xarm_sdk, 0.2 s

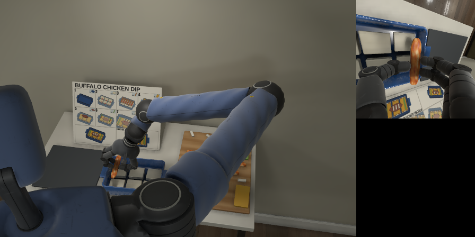R 693 -169 90, 16 41 -90, 35 83 44, 19, tips 0 -22 158, 15 19 160, -15 19 160. Camera -334 -163 1332, 69 -19 -70, -28 -96 -2
arm.set_servo_cartesian([693.4, -169.1, 89.8, 154.0, -0.2, 157.4])
arm.set_gripper_position(105)
arm.move_thumb(0.0, -22.3, 158.3)
arm.move_index(15.2, 18.8, 159.6)
arm.move_middle(-15.2, 19.1, 159.6)

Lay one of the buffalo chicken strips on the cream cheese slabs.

arm.set_servo_cartesian([692.3, -161.8, 89.4, 153.1, -0.2, 155.8])
arm.set_gripper_position(21)
arm.move_thumb(0.0, -14.2, 154.6)
arm.move_index(15.2, 11.0, 156.5)
arm.move_middle(-15.2, 12.1, 156.5)
